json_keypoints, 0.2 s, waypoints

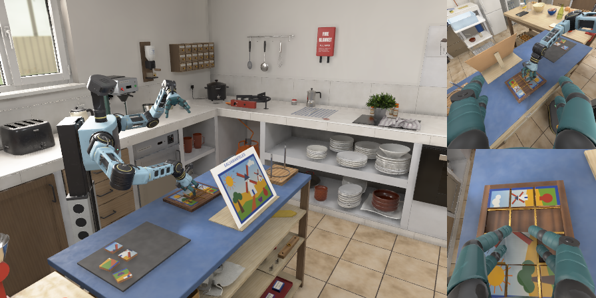R 499 -173 62, 40 45 -80, 67 -74 -8, 24, tips 19 -22 129, 19 18 128, -19 33 131, -19 -33 131. L 464 84 436, 15 -80 -57, -99 -9 -13, 112, tips 19 66 131, 19 -66 131, -19 -66 131, -19 66 131. Base. Camera 389 -1820 848, 17 93 -32, 98 -18 -2
{"right": {"points": [451.3, -226.2, 157.9, 484.6, -156.3, 63.6, 514.2, -188.9, 60.2], "thumb": [18.6, -22.2, 129.1], "index": [18.6, 18.2, 128.4], "middle": [-18.6, 32.8, 131.0], "ring": [-18.6, -33.4, 131.0]}, "left": {"points": [446.1, 181.0, 505.2, 399.4, 78.5, 427.4, 529.4, 90.5, 445.1], "thumb": [18.6, 66.1, 131.0], "index": [18.6, -66.2, 131.0], "middle": [-18.6, -66.2, 131.0], "ring": [-18.6, 66.2, 131.0]}, "base": [0.0, 0.0, 0.000]}

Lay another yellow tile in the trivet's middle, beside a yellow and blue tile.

{"right": {"points": [451.5, -225.9, 149.3, 484.9, -156.1, 54.9, 514.3, -188.4, 51.6], "index": [18.6, 17.4, 128.4], "middle": [-18.6, 19.4, 128.5], "ring": [-18.6, -19.6, 128.5]}, "left": {"points": [446.0, 181.0, 505.2, 399.4, 78.5, 427.4, 529.3, 90.5, 445.2]}, "base": [0.1, -0.1, 0.000]}
